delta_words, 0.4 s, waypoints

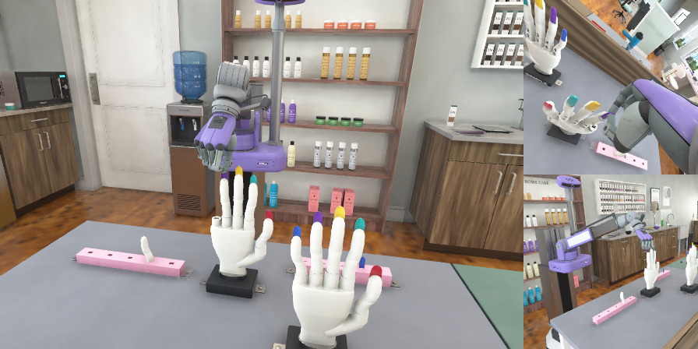R -81 228 666, 3 100 6, -32 7 -95, 0, tips 18 41 103, 20 52 102, 7 32 71, -8 28 65, -17 30 57. Base. Camera 1317, 1 32 95, 100 -3 0

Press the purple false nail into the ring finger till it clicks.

R right 1 down 6 tipaway 0 open 1t503521484i504483484m500500501r500500499l501500501
